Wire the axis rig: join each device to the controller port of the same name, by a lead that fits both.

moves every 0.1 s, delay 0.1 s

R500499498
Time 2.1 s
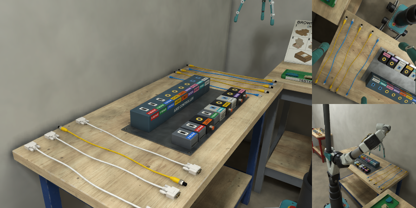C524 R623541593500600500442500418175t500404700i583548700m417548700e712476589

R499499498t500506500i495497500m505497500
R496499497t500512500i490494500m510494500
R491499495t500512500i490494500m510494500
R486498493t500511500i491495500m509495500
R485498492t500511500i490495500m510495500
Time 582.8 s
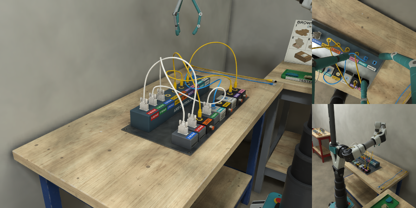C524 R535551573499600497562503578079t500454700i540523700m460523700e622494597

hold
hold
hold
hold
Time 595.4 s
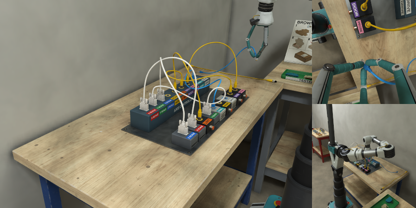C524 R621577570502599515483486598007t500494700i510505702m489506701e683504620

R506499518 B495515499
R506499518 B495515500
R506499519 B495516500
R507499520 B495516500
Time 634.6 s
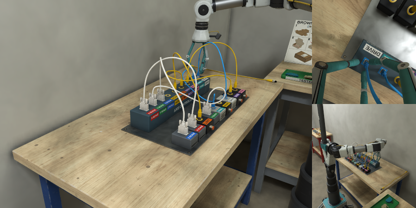C524 R557600585500600500443500418025t500481699i516510700m483510700e645512587

R500493498
hold
hold
hold
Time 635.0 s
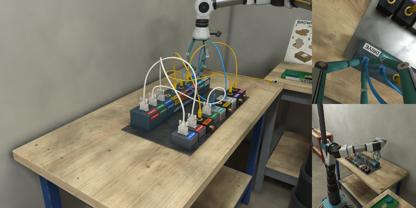C524 R557598585500600500443500418025t500481699i516510700m483510700e645511587

Rt500502500i497498500m503498500
Rt500508500i496497500m505497500
Rt500504500i496497500
Rt500504500i495497500m505497500
Rt500501500i499500500m501499500
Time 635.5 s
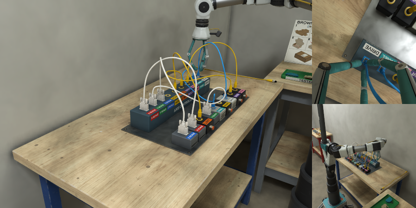C524 R557598585500600500443500418014t500487699i512507700m488507700e645511587

Rt500510497i488494495m512493495
Rt500502500i498499500m502499500
Rt500505498i492495497m508495497
Rt500513495i480489491m520489491
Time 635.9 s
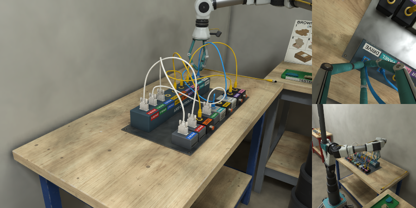C524 R557598585500600500443500418004t500492698i508504699m492504699e645511587

Rt500501500i496499499m504499499
Rt500505499i489495496m511495496
R500498499t500506498m512495495
Rt500496502i502502501m498503501
Rt500495502i502503501
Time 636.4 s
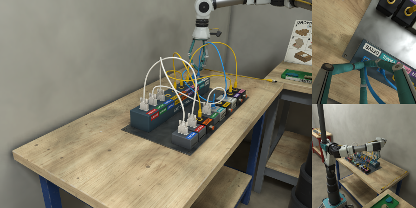C524 R557598585500600500443500418000t500495698i507502698m493502698e645511587

Ri502503502
Rm499503501
R500499498m500501501
Ri499499499
Rm501499500
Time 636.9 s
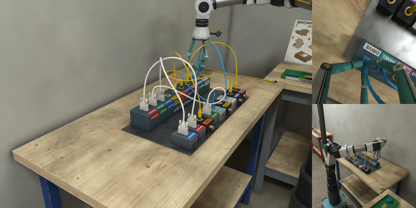C524 R557598585500600500443500418007t500490699i509505700m491506700e645511587

R500500498t500501500
R500501498
R501503499
R501505499
R501508499
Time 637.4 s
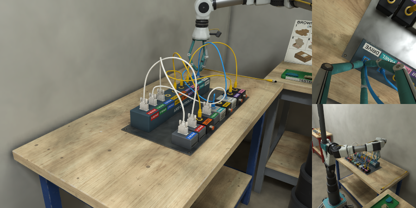C524 R557598585500600500443500418006t500491699i508505699m491505700e645511587

R501510499m500500499
R501514499
R501516499
R501517500i500501502m501500501
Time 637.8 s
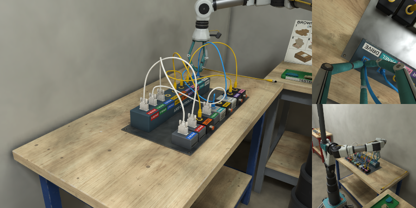C524 R557600584499600499443499418006t500491699i508504698m491504698e645512587

R502518501
Ri501502503m501501502
hold
Ri500503503
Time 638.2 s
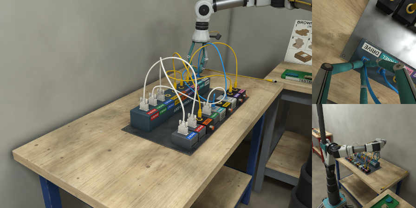C524 R556601584499600499443499418005t500491699i508503698m492504698e645513587

Ri500503503
Ri500504504m500502503
hold
Rt500496500i503506504m496504503
R502511500t500490500i509510503m489507502
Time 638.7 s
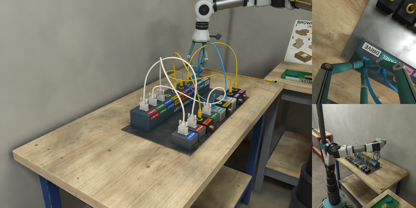C524 R556601584499600499443499418005t500491699i508504699m493504699e645513587

R501508499t500488500i515513503m484510502
R500504497501500499500i517513503m482511502
R499501496i519513505m492504500
R500499495t500499500i519513506m501498499
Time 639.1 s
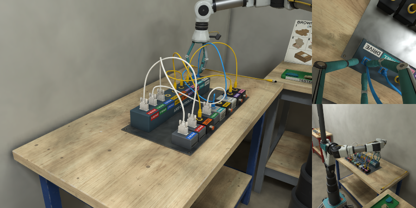C524 R557601585500600499443499418032t500478699i515510698m477515701e645513587

Ri502500500m504497499
R500494497i494494498m503498499
R501494498i493493498
R501490499i495496499
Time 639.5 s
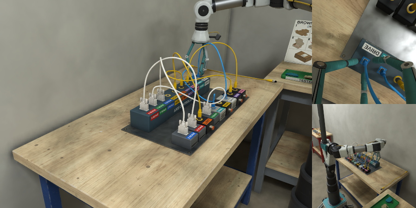C524 R556601584500600500443500418035t500478700i523514700m480512699e644512587

R502485500
R502482501
R502483501
R502488500
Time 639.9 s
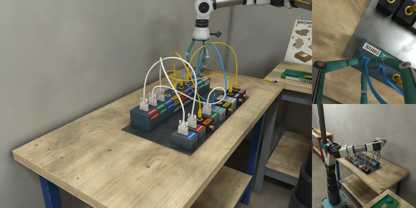C524 R557597585500600500443500418032t500478700i519511700m480512699e645511587

hold
hold
hold
hold
Rt500494500i505503500m496502500
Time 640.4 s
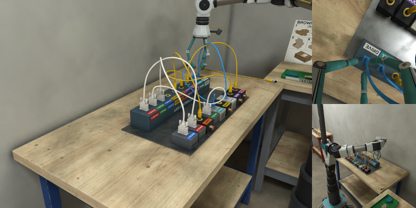C524 R557595585500600500443500418032t500478700i519511700m480512699e646510587

R500498498t500489500i510505500m491505500
Rt500485500i513508500m487507500
Rt500484500i514508500m485508500
Rt500488500i511507500m488507500
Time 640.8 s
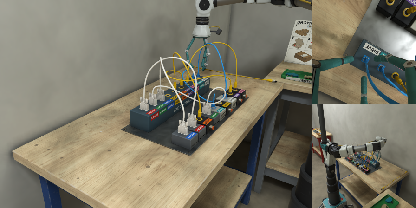C524 R557595585500600500443500418059t500463700i531518700m469518699e646510587

Rt500493500m493504500
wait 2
R500498499
R500495499
R500489499
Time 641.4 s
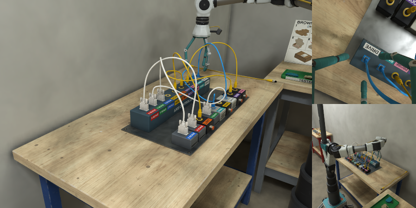C524 R557595585500600500443500418079t500454700i540523700m460523699e646510587

R500480498
R500473498
R500469498500499500500
R501470498501497499500
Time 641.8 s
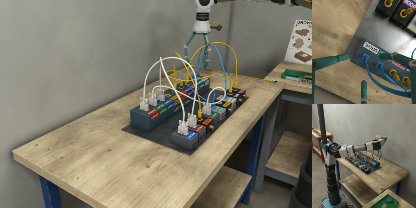C524 R557589585500600500443500418079t500454700i540523700m460523699e646508587

R500471499501495499500
R500472498501494499500
R500473498501494500500
R500474498501493500500
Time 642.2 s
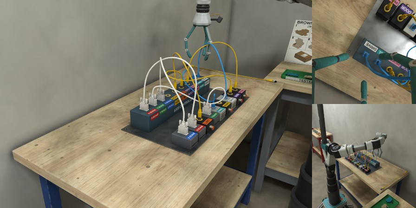C524 R557581585501600501447501415079t500454700i540523700m460523699e646504586

R500474498501493500500
R500474498501493499500e498487496
R500474498501494499500
R500472498501494499500
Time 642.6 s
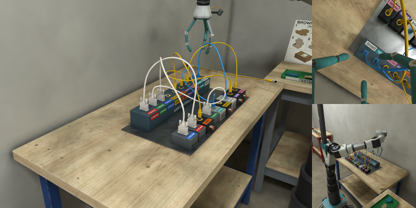C524 R557573585501600502454502411079t500454700i540523700m460523699e646501585

R500472498501494499500
R500467499501495500500
R500459498501496500500
R500455498
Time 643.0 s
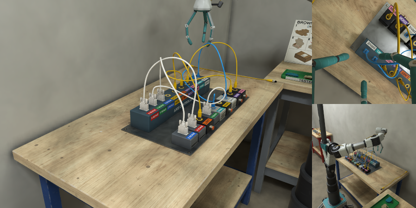C524 R557564585501600503459503409079t500454700i540523700m460523699e645497584

R500457498
R500467498
hold
R501490498
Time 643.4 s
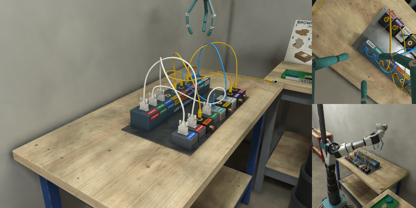C524 R557552585501600503460503408079t500454700i540523700m460523699e645492582

hold
hold
hold
hold
B500497500
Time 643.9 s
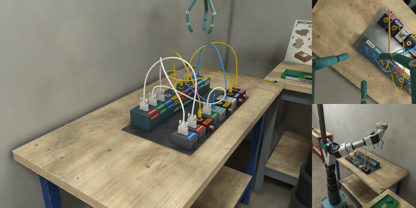C524 R557551585501600503460503408079t500454700i540523700m460523699e645491582

B502489500
B504478500
B506465500
B508454501
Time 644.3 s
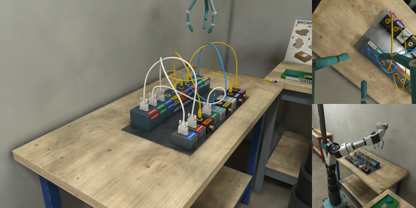C524 R558550589501600504460504408079t500454700i540523700m460523699e647491585

B510446501
B511440501
B511437500
B511437500
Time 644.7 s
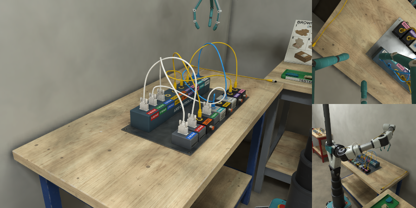C524 R569551611501600503460503408079t500454700i540523700m460523699e657491606

B511439501
B511442501
B510447500
B508455500
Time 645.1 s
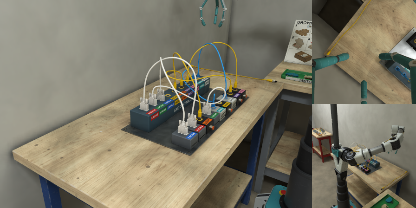C524 R580551635501600503460503408079t500454700i540523700m460523699e667491629

B506464500
B504476500
B502488500
hold
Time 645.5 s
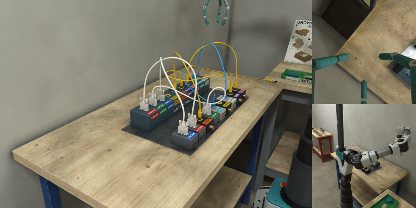C524 R587551648501600503460503408079t500454700i540523700m460523699e673491643

hold
hold
hold
hold
